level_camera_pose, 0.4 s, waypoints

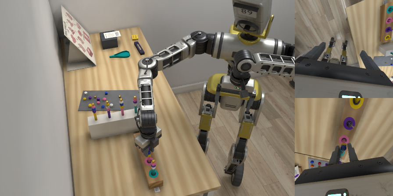R -14 989 699, 0 100 0, 71 1 71, 24. L 317 773 764, 0 100 0, -96 0 28, 110. Base. Camera 1113, -1 69 72, 100 2 0
R496747425500600500571501571024 L579693441500600500404500528110 B500500500

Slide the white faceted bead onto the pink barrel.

R495725427500600500574500568024
